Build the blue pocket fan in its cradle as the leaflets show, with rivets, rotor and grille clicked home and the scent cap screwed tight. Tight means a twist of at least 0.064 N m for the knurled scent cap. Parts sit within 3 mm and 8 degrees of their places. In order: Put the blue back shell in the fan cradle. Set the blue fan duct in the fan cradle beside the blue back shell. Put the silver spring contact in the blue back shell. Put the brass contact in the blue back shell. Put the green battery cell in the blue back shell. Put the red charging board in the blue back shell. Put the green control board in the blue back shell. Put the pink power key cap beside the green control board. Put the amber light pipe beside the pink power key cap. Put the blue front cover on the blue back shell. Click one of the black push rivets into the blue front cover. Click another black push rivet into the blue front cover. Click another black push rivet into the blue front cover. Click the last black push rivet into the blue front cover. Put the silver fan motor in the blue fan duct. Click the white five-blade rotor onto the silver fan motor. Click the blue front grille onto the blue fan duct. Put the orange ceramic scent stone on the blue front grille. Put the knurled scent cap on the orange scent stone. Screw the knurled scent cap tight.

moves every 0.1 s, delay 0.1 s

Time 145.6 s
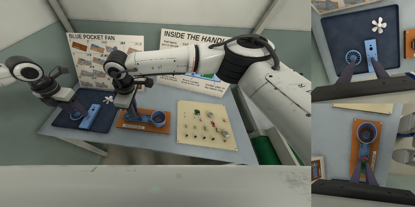C555 R472611312501600499485499401016e546534303 L403615313500600500599500485062e365530251 E500555

R499502500501499501500
hold
R500500500
hold
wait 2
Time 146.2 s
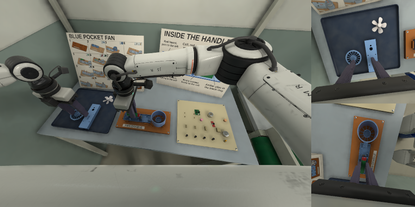C555 R472612312500600500486500401016e546535303 L403615313500600500599500485062e365530251 E500555

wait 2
R500504501
R500509501
R500511500
R500511500
R501510500
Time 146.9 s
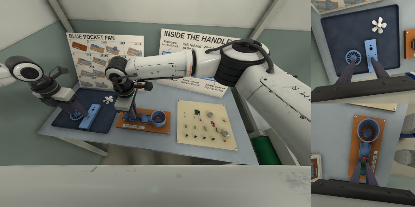C555 R472616312500600500487500401016e546536303 L403615313500600500599500485062e365530251 E500555

R501508500
hold
hold
hold
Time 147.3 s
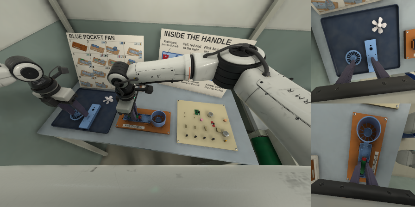C555 R472619312500600500486500401016e546538303 L403615313500600500599500485062e365530251 E500555

hold
hold
R500500500500500499510
R500500500500500499508
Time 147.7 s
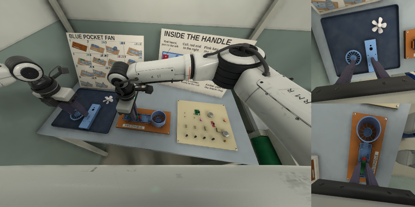C555 R472619312500600500486500401016e546538303 L403615313500600500599500485062e365530251 E500555

hold
hold
hold
hold
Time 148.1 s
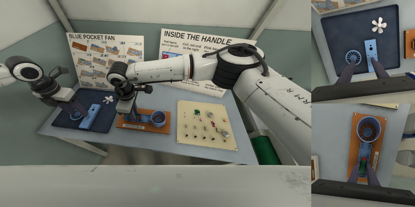C555 R472619312501600500486500401024e545538303 L403615313500600500599500485062e365530251 E500555

R500497500
R500492500
R503487500500501500500
R508484500500503500500
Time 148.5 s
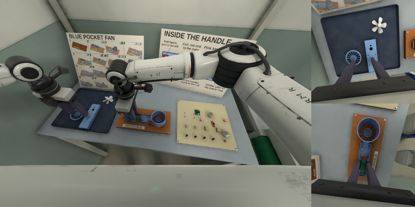C555 R472617312500600500486500401024e545537303 L403615313500600500599500485062e365530251 E500555

R519484499500507500500
R530486497499512500500
R542489497499517500500
R553492496500521500500
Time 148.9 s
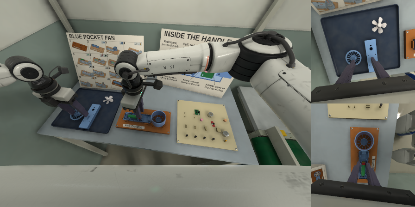C555 R482610311500600500472500404024e554533304 L403615313500600500599500485062e365530251 E500555

R559494495500523500500
R562497495499524499500e558493489
R563499495499525499500e559493483
R563501495499525499500e557496478
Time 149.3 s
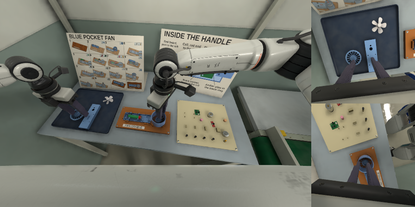C555 R508608309499600500441500419024e579530301 L403615313500600500599500485062e365530251 E500555

R564503495499525499500e557500472
R564503495499525499500e556500466
R563505494499525499500e550502462
R563507495500525499500e547503457
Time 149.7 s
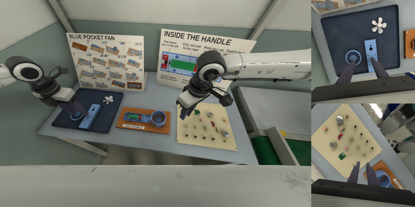C555 R536608307499600500415499448024e605529289 L403615313500600500599500485062e365530251 E500555

R560508496500524499500
R555510495499521499500
R546511496499518499500
R536511497500514499500
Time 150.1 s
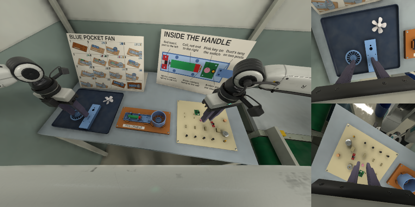C555 R562613305499600500402499480024e624532269 L403616313500600500599500485062e365530251 E500555

R525511498500510499500
R515510499500506499500
R507507500
R502503500
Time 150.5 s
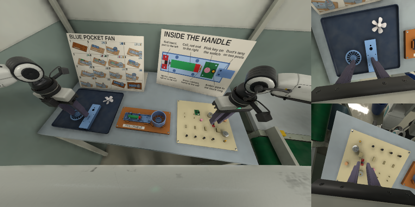C555 R571617304500600500400500493024e629534260 L403616313500600500599500485062e365530251 E500555

hold
hold
R500503500
R500507500
R500511500
